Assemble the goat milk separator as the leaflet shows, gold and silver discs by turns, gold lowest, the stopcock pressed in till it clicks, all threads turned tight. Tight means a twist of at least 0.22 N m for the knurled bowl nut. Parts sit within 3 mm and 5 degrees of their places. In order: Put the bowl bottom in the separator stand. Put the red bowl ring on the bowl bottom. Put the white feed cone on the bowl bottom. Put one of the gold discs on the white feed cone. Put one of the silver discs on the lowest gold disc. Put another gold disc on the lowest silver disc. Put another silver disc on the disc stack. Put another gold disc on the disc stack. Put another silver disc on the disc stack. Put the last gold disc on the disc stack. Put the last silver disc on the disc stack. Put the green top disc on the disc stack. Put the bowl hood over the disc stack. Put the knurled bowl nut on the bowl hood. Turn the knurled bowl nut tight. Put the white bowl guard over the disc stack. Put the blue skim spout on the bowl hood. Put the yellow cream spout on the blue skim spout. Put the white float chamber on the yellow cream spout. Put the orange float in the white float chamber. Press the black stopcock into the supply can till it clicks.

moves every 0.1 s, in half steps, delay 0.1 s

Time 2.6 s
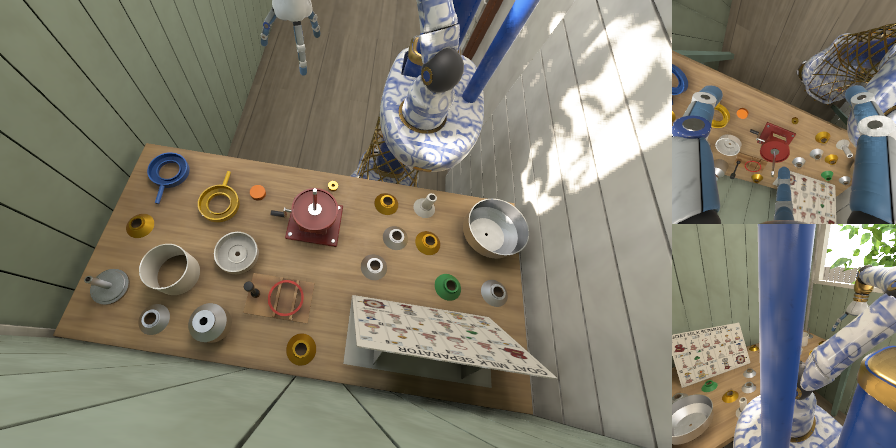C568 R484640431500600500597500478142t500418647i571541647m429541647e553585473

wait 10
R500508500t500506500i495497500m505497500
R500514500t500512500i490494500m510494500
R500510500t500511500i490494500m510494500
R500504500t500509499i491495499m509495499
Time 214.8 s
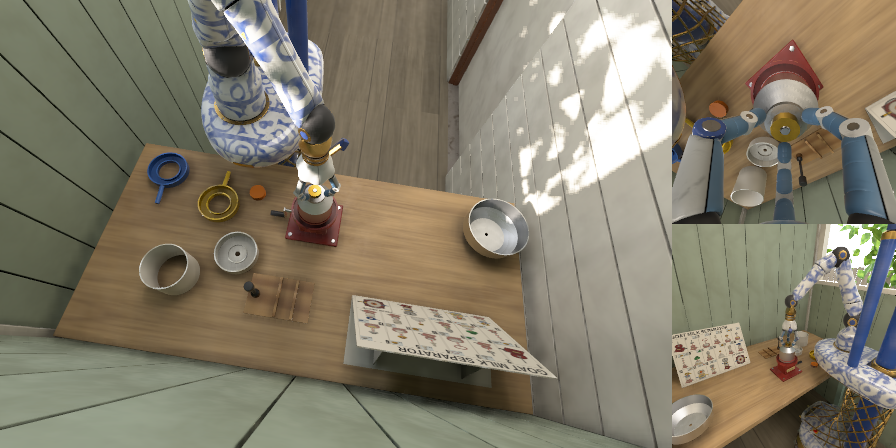C568 R498679350500600500540500408047t500468647i527516647m473516646e453559386

R500500500500388498500
R500500500500390498500
R500500500500390500500
R500500498500390500500
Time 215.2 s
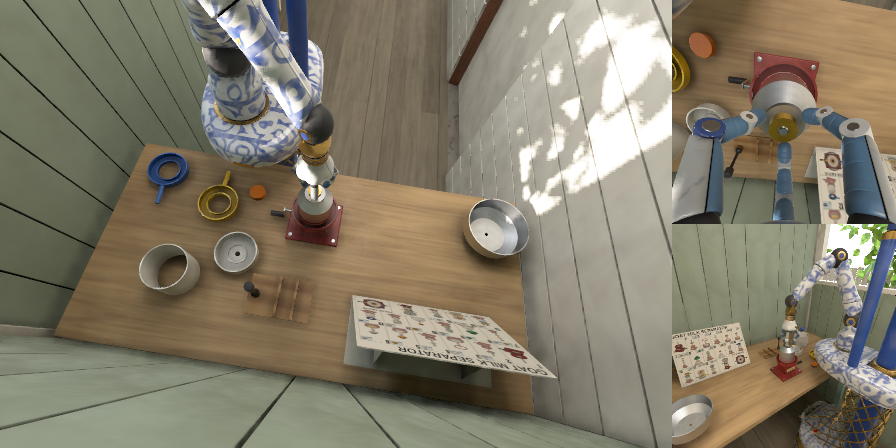C568 R498679350500600500594500466047t500468647i527516647m473516646e449560383

R500500498500390500500e473512475
R500500500500390500500
R500500500500390500500
R500500500500388500500
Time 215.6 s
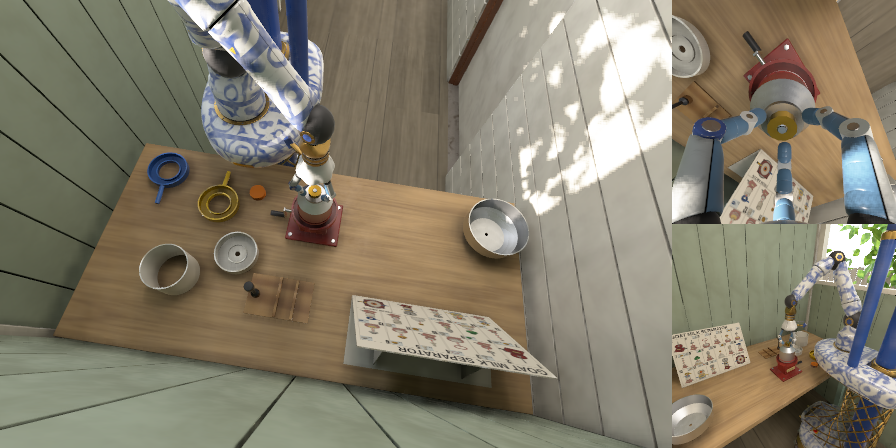C568 R498679349500600500589500545047t500468647i527516647m473516646e444562378

R500500500500388500500
R498500500500390500500
R500500500500390500500
R500500500500390500500
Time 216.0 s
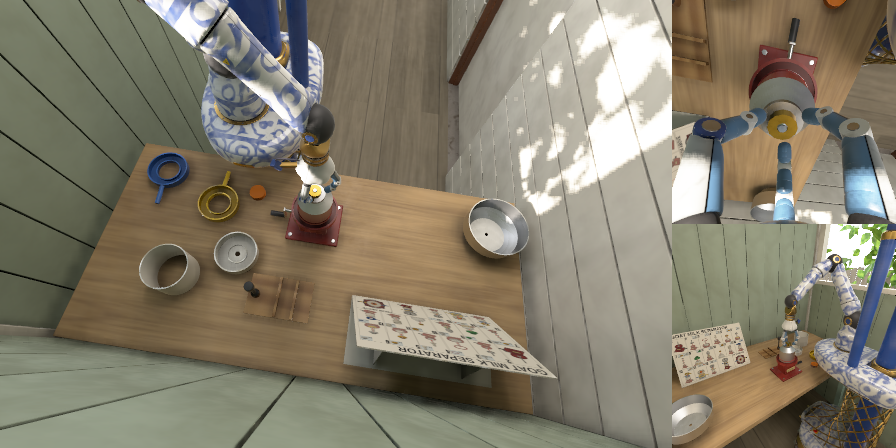C568 R498679350500600500528500596047t500468647i527516647m473516646e437566372

R500500500500390500500e462534462
R500500500500390500500
R498500498500390500500
R500500500500414500500
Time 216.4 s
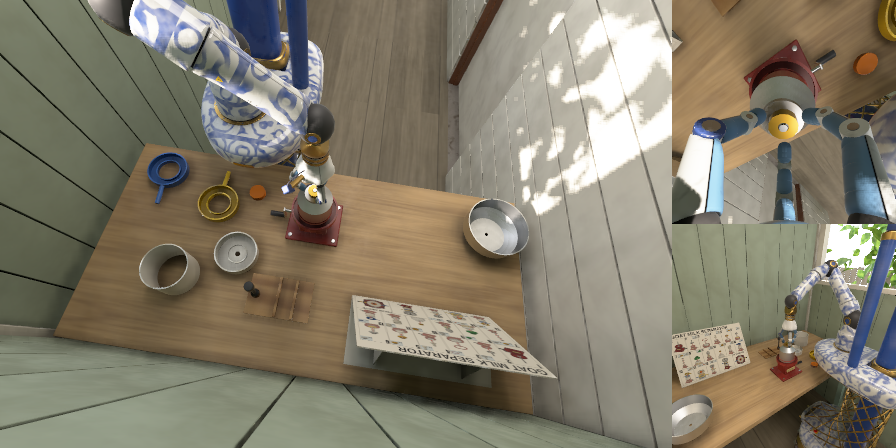C568 R498679349500600500450500587047t500468647i527516647m473516646e430574364

R500500500500456500500
hold
hold
hold
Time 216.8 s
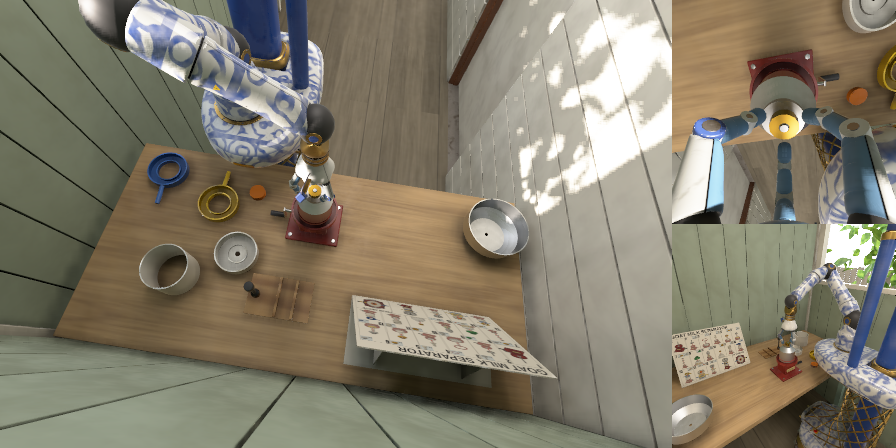C568 R498679349500600500434500575047t500468647i527516647m473516646e428576362

hold
Rt500505500i496497500m503497500
hold
Rt500505500i496497500
Rt500505500i495498500m503498500
Rt500505500i495498500m503498500
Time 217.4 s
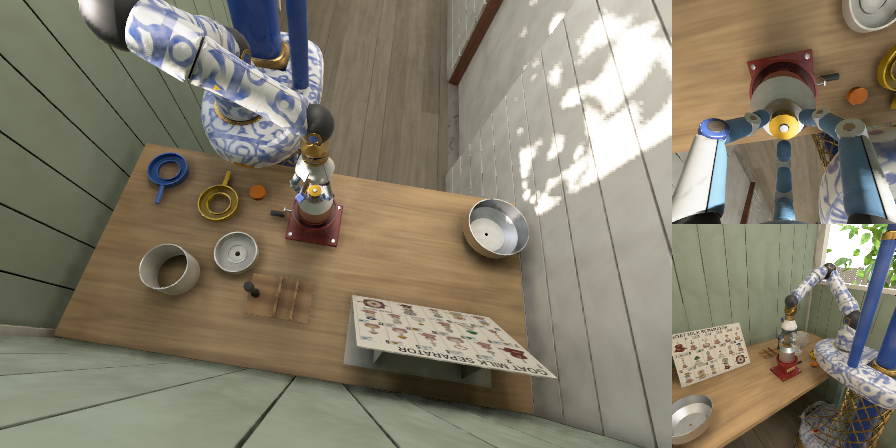C568 R498679349500600500434500576038t500474647i523513647m476514646e428576362

Rt500502500i495498500m504498501
Rt500499500i500499500
Rm504498500
Ri500500499m505497499
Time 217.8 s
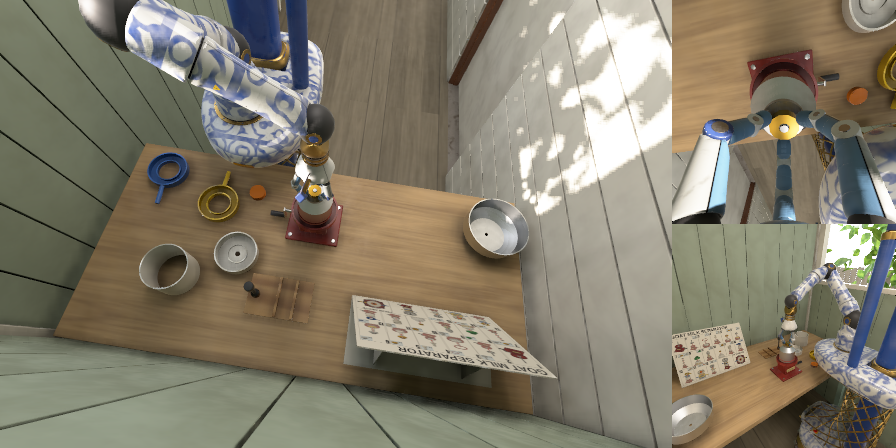C568 R498679349500600500435500576033t500474647i522512647m480511647e428576362

Rm505497499
Rt500510497i487493495m511494495
R500500500t500519491i476487487m522488487
Rt500526487i469482480m530483479
Rt500519491i476487486m523487485
Rt500517493i478488488m521488487
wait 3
R500498500500524500500
R500500500500568500500
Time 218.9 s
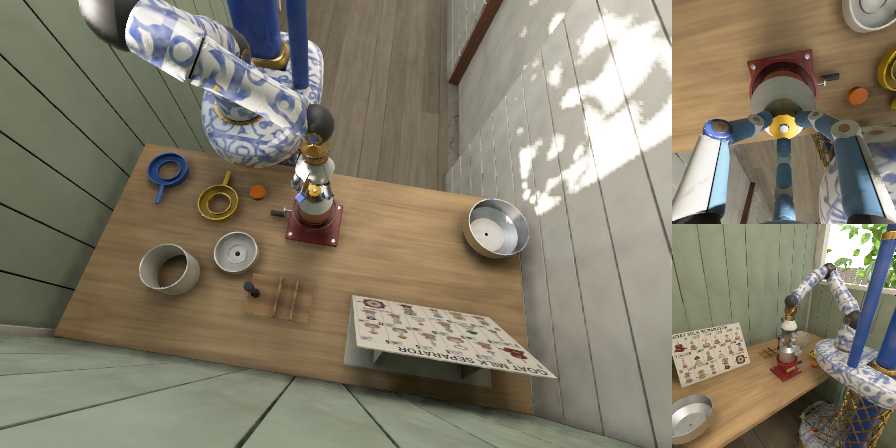C568 R498679349500600500436500577028t500476646i520511646m482510646e429575363

R500500502500598500500
R500498502500610500500t500518492i476488487m522487487
R500500502500610500500t500521490i473487484m525486484
R500500502500610500500t500523488i471486482m527484481
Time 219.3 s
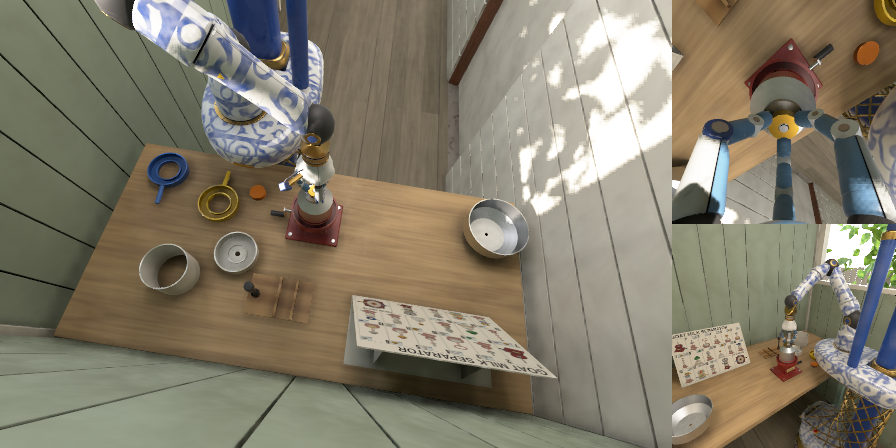C568 R498679349500600500500500600028t500476646i520510646m482510646e436568370

R500498502500610500500t500524487i469485480m529484480
R500498502500610500500i470486481
R500498502500610500500t500524488
R500498504500610500500
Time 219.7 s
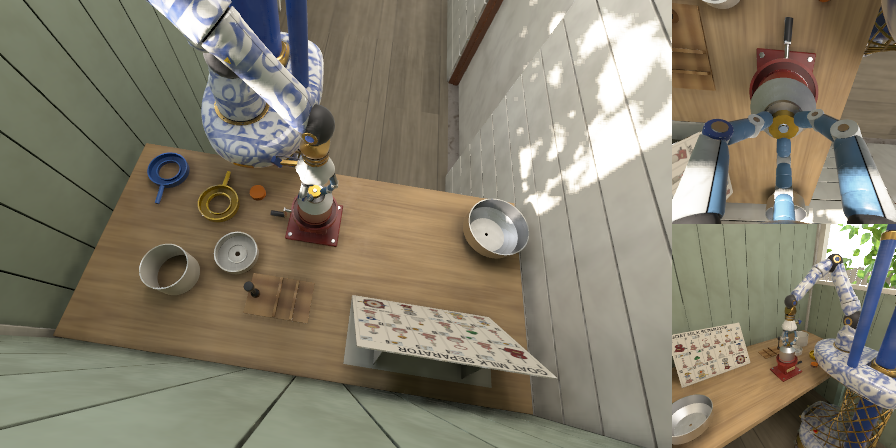C568 R498679349500600500572500569028t500477646i519510646m482510646e443563377

R500498504500610500500
R500498504500612500500
R500500504500610500500
R500498504500610500500
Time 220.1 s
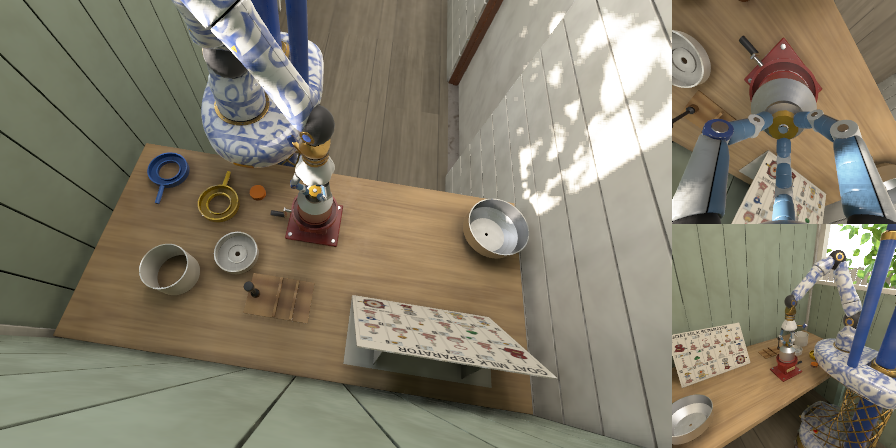C568 R498679349500600500600500495028t500477646i519510646m482510646e448560382

R500498504502610500500
R500500504502610500500
R502500504500610500500
R502498504500610502500
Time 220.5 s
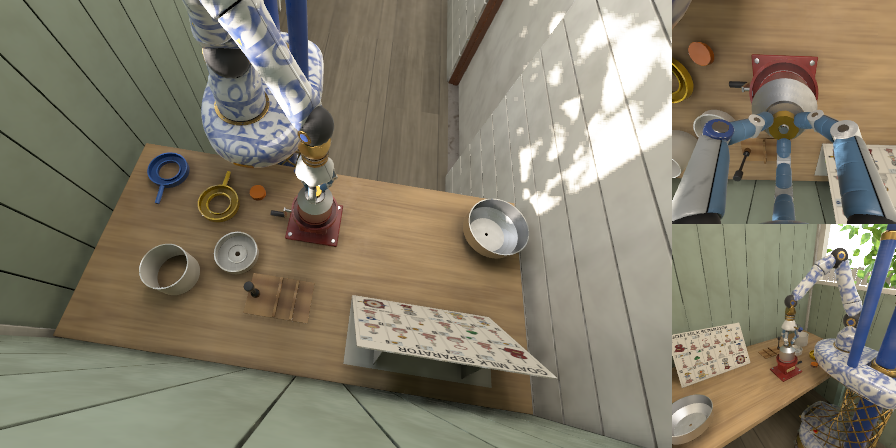C568 R498679349500600500566500424028t500477646i519511646m481511646e453559386

R502498504500610500500
R502500504500610500500
R502500504500610500500
R502498504500610500500e510498507
